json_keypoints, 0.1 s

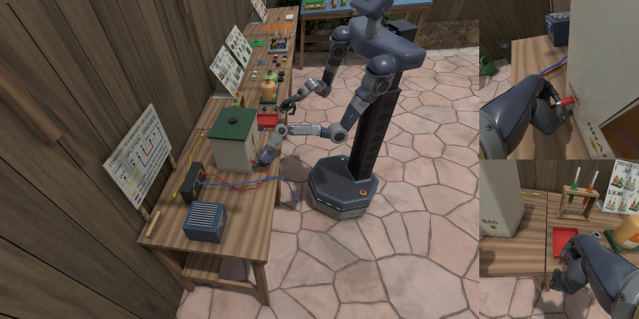R 442 -65 908, 29 33 -90, 76 -65 0, 15, tips 17 26 107, 17 68 108, 6 44 74, -10 40 66, -22 39 60. L 698 242 841, 51 -22 -83, -38 -92 1, 0, tips 17 -35 106, 19 -53 108, 6 -46 62, -11 -43 56, -22 -42 50. Base. Camera 775 1214 1868, 1 -71 -71, -98 13 -14
{"right": {"points": [407.6, -104.8, 1016.3, 428.8, -53.6, 908.4, 455.2, -76.3, 908.5], "thumb": [17.2, 25.9, 106.6], "index": [17.2, 67.8, 107.5], "middle": [6.4, 43.7, 74.2], "ring": [-10.2, 40.0, 66.1], "little": [-21.7, 38.8, 59.8]}, "left": {"points": [636.2, 268.4, 940.8, 694.1, 233.1, 841.3, 701.7, 251.6, 841.2], "thumb": [17.5, -35.2, 106.3], "index": [18.8, -53.4, 108.3], "middle": [6.4, -45.5, 62.2], "ring": [-10.6, -43.5, 55.9], "little": [-22.0, -42.1, 50.3]}, "base": [0.0, 0.0, 0.000]}

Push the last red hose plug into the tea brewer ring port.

{"right": {"points": [407.3, -104.7, 1016.4, 428.3, -53.4, 908.5, 454.9, -76.3, 908.5], "thumb": [17.7, 25.9, 106.6], "index": [17.0, 67.9, 108.3], "middle": [6.4, 43.8, 74.4], "ring": [-10.3, 39.9, 66.1], "little": [-21.4, 38.8, 59.8]}, "left": {"points": [635.9, 269.4, 943.3, 694.1, 233.8, 844.0, 701.9, 252.2, 844.0], "thumb": [20.9, -57.9, 89.9], "index": [25.8, -27.5, 87.2], "middle": [6.4, -45.4, 61.6], "ring": [-10.8, -43.5, 56.0], "little": [-21.4, -41.7, 50.7]}}
